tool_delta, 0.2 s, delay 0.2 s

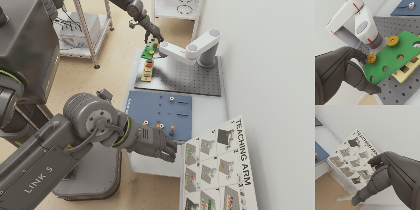R -6 452 186, 0 100 0, 100 0 5, 81, tips 13 -10 103, 18 89 104, 3 90 105, -11 90 102, -24 88 86. L -6 703 900, 0 100 0, -96 0 30, 67, tips 13 1 105, 20 -79 106, 5 -78 105, -8 -34 56, -18 -33 50. Base. Camera 807, 2 82 57, 100 -2 0

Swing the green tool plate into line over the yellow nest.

R500500500500500500500t500500500 L500500500500500500472t501474498i499515499m500517498r500500498l500500498 B500500500
